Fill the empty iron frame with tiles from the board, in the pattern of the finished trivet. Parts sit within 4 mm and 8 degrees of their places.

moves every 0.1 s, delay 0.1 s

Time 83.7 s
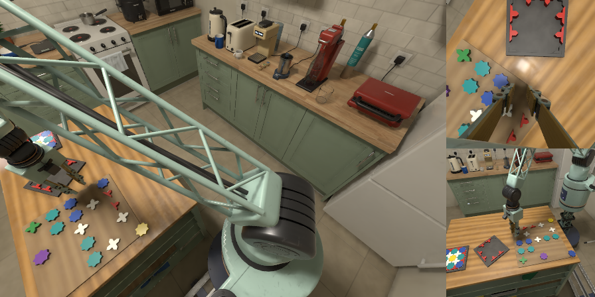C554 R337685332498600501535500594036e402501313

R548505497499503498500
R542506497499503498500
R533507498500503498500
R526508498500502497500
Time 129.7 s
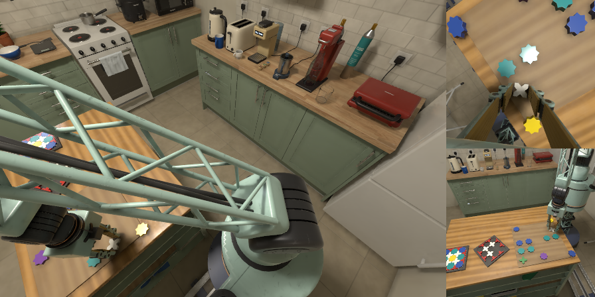C554 R387695275500600500495500600045e403493275

hold
hold
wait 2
R500493500
R499487501
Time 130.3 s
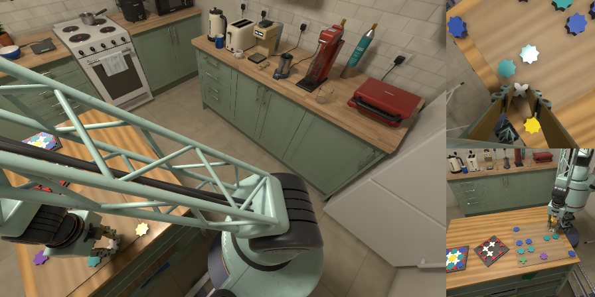C554 R387694275500600500495500600039e403493275

R492484506500498500500
R481487513500497500500
R469490522500495499500
R460493528500494500500
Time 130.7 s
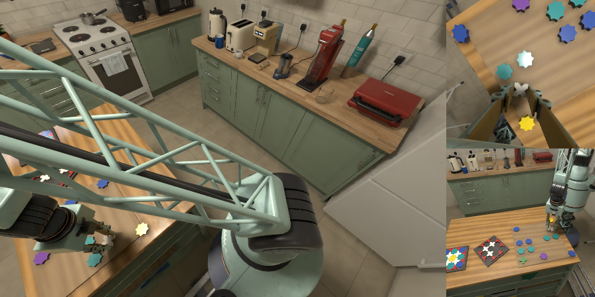C554 R382688278500600500492500600039e406488277

R455495533500494500500
R454496534501494501500
R454496534501493502500
R454497534502493502500
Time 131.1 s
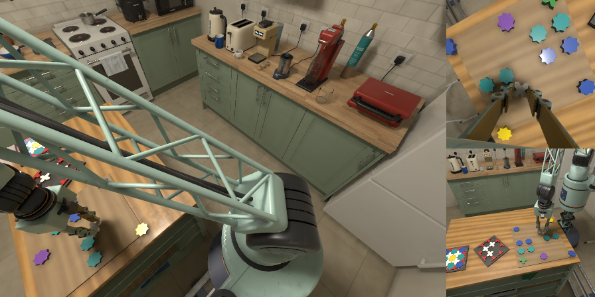C554 R364686292502600499483502598039e405491287

R453498535501493502500
R453499534501494502500
R453500534501494503500
R453500534502494503500
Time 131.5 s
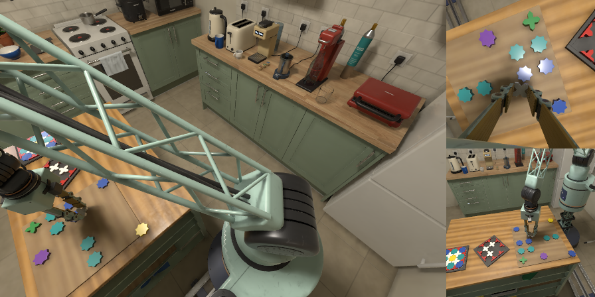C554 R342685308502600498472502596039e400499299

R453500534502493502500
R453501534501493502500
R453502534501493502500
R453502534501494503500
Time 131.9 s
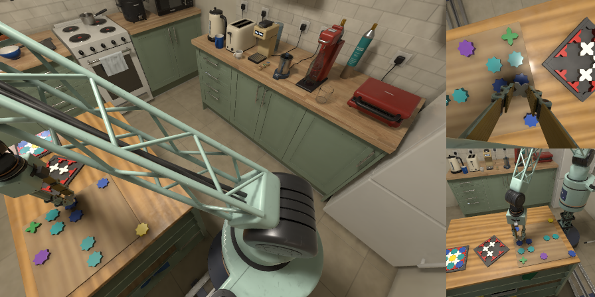C554 R325685320502600499463502593039e396506304

R453502534501494503500
R453503533501493503500
R456504531501493502500
R460504529502494502500
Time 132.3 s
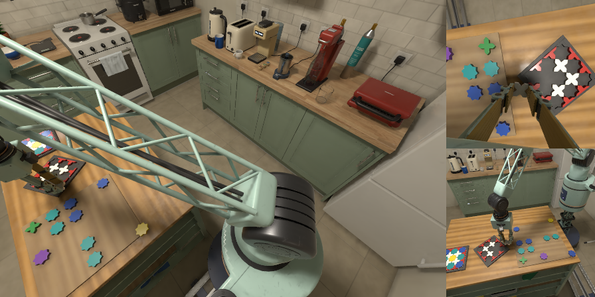C554 R306686335502600498454502589039e389519312

R466504524502495503500
R472505519501496503500
R479506514501497503500
R485508510
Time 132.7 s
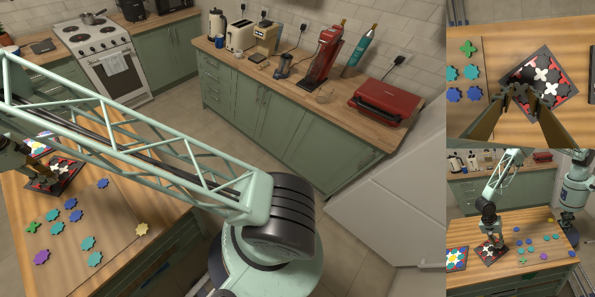C554 R293687344501600499448502586039e384533318

R493507505
R497507501
R500505499
R500503499
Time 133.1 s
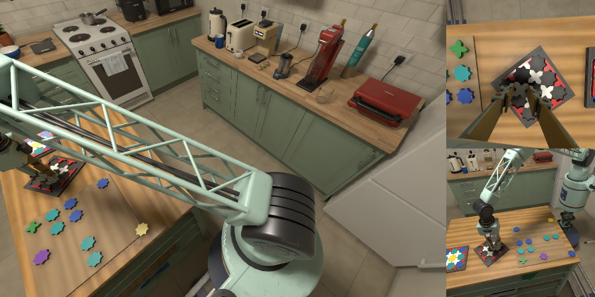C554 R290690346500600500448500585039e383538319

hold
hold
hold
R500501500
R500502500
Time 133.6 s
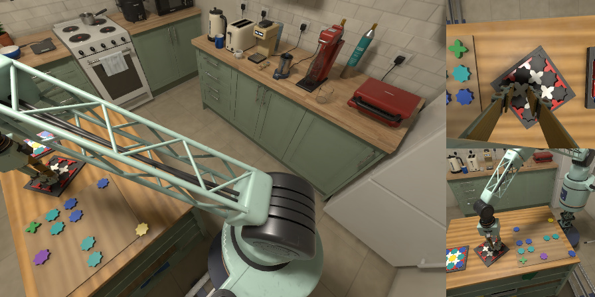C554 R290691346500600500448500585039e383538319

R500506500
R500508500
R500509500
R500507500
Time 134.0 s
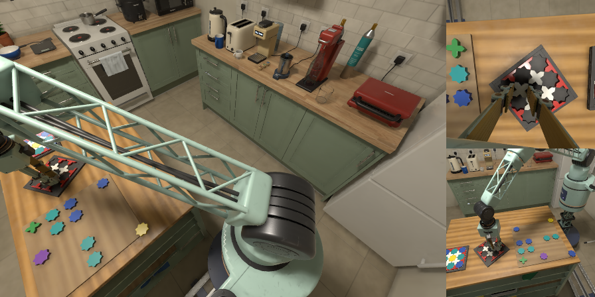C554 R290694346500600500448500585039e382540319

hold
hold
hold
hold
R500500500500500500510
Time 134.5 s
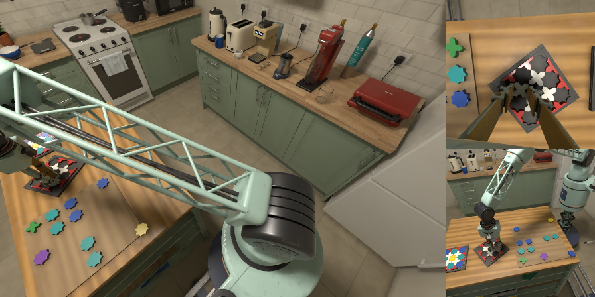C554 R290694346500600500448500585039e382540319

R500500500500500500506
hold
hold
R500499500
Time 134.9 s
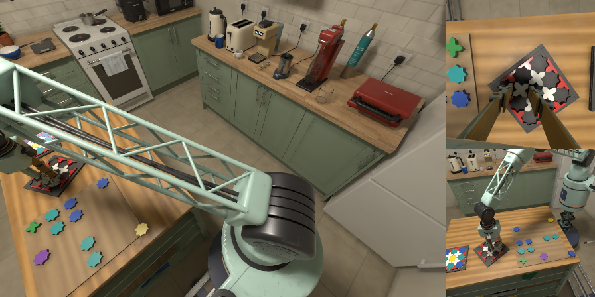C554 R290694346500600500448500585046e382540319

R500494500
R502489500500500500515
R508485499500499500500
R516485499500498500500
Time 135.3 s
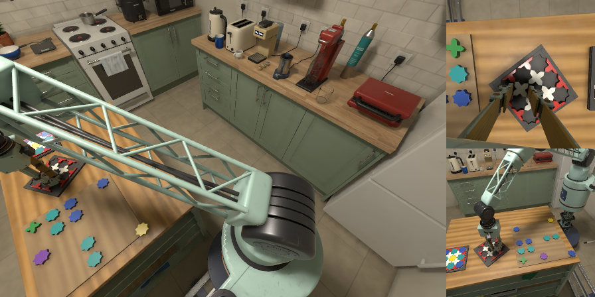C554 R290692346500600500448500585047e382538319

R530486498500497500500
R542488497500497499500
R550491496500497499500
R553494496500496499500
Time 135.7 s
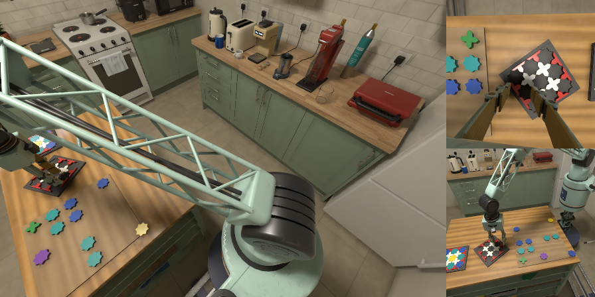C554 R302687345499600500445499583060e388525319

R555497496499496498500
R554498496499496498500
R553501497499497497500
R551503497500497497500
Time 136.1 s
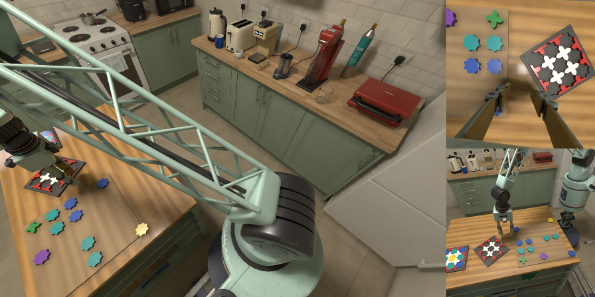C554 R326685343497600500439498580060e400507320

R546505497500496497500
R540506497499496498500
R531508498499497498500
R524508499499498498500
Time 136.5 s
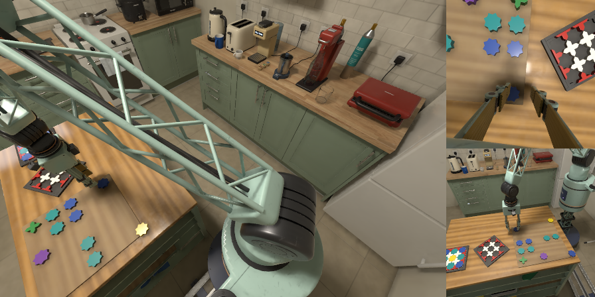C554 R343687342498600500436498577060e404502321

R515508499
R508508499500499498500
hold
R500502500
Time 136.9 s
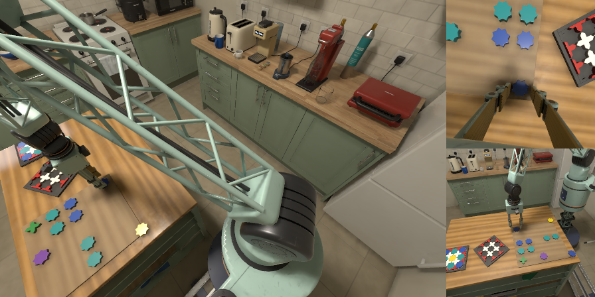C554 R350690342499600500434499575060e404502322

hold
hold
R500504499
R500507500
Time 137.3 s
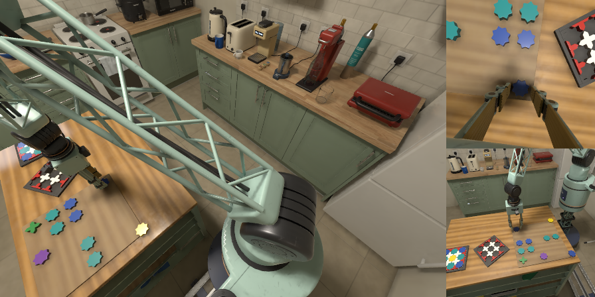C554 R351690342500600500434500575060e404502322

R500509500
R500508500
hold
R500502500
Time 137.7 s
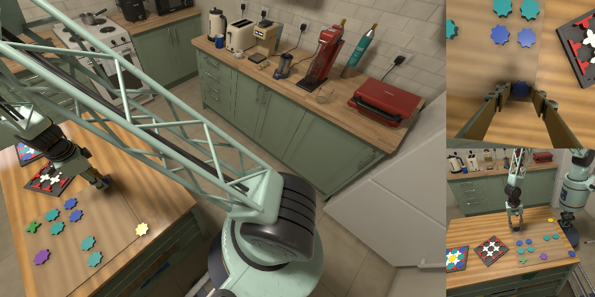C554 R350694342500600500434500575060e402505323

hold
R500500500500500500480
hold
hold
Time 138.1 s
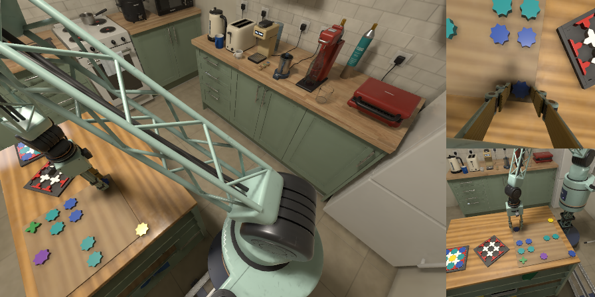C554 R351694342500600500434500575060e402505323

hold
hold
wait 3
R500493500
R499486501
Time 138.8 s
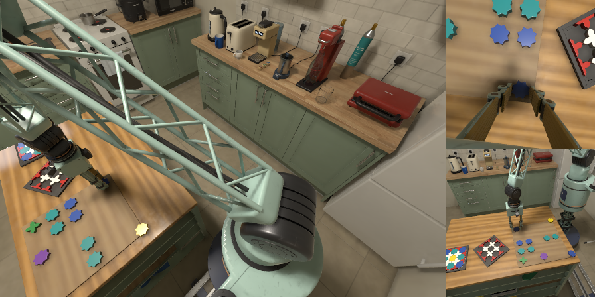C554 R351694342500600500434500575051e402505323

R491483504500499500500
R480486508500498500500
R466490513500497499500
R457491517500496500500
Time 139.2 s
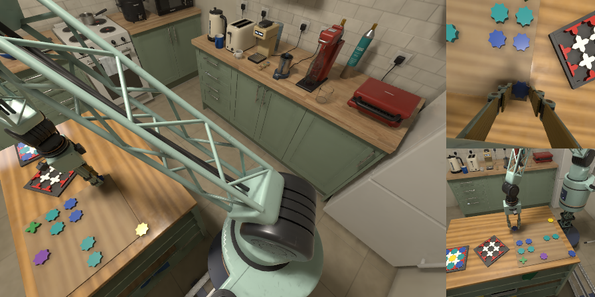C554 R345688344500600500432500574051e404502322

R450494520500496501500
R448496521500496501500
R447498521501496502500
R446499521501496503500
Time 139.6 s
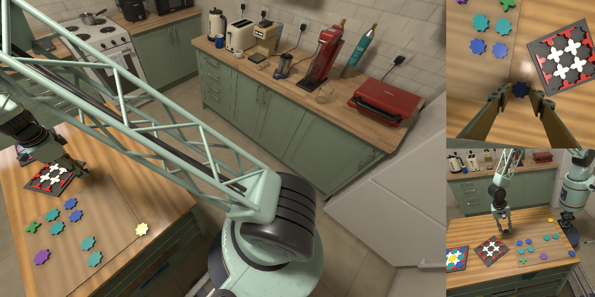C554 R322685353503600499428503569051e396515325

R447500521501496503500
R446501521501496503500
R446503521501496503500
R447503521501496503500
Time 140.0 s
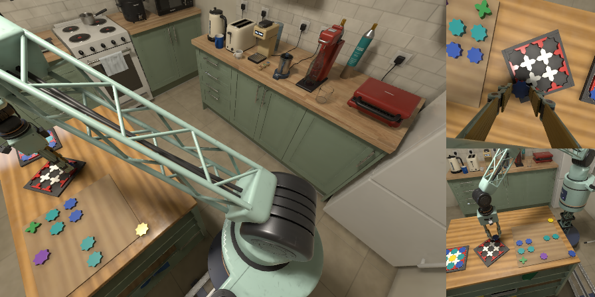C554 R300684362503600498424503565051e388532329

R451503520501496503500
R454505518501495503500
R461506515502496503500
R468507513502497503500
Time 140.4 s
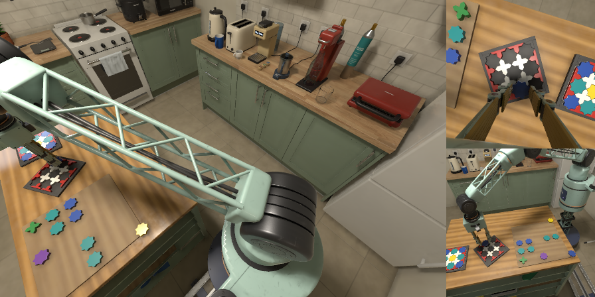C554 R283685369502600498420503560051e382549331

R477507509
R483508507
R491509503
R497508501
